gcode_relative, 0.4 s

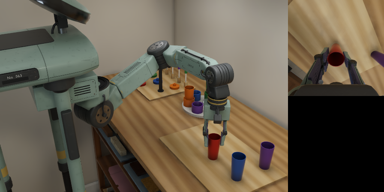R 570 -271 88, 0 0 -100, 82 -57 0, 41. Base. Camera -38 -1025 747, 37 81 -45, 90 -43 -3

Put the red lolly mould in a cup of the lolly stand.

G91 G1 X0.7 Y1.3 Z6.5 A0.0 B0.0 C0.0 S37.0
